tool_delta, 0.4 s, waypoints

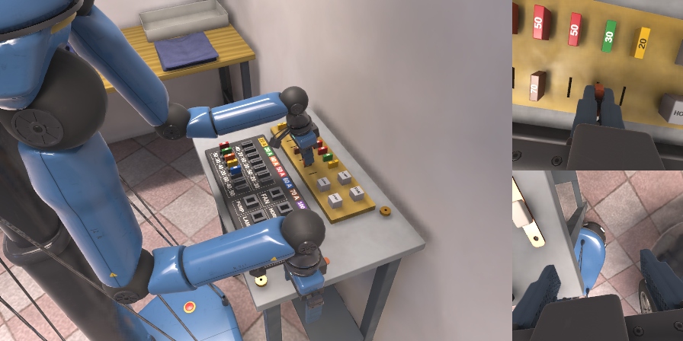R 45 740 390, 0 100 0, 34 0 -94, 94. L 105 756 840, 20 98 7, 34 0 -94, 8. Base. Camera 806, -5 69 73, 100 7 0

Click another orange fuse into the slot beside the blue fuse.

R500500500 L468499437500500500492 B500500500
